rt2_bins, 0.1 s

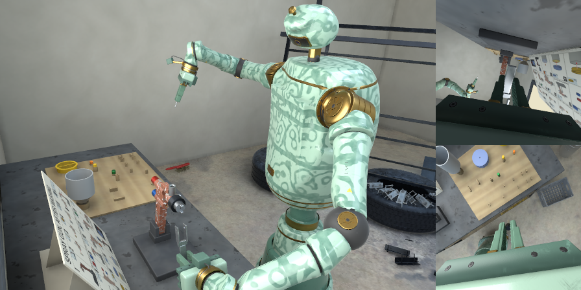R 434 -402 342, 35 0 -94, 0 -100 0, 11. L 483 308 105, 32 -92 -23, 95 33 1, 17. Base. Camera 564 1014 708, -20 -91 -37, -98 20 4

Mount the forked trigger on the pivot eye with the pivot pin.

0 128 128 128 128 128 128 255 128 122 127 115 123 128 255 128 128 128
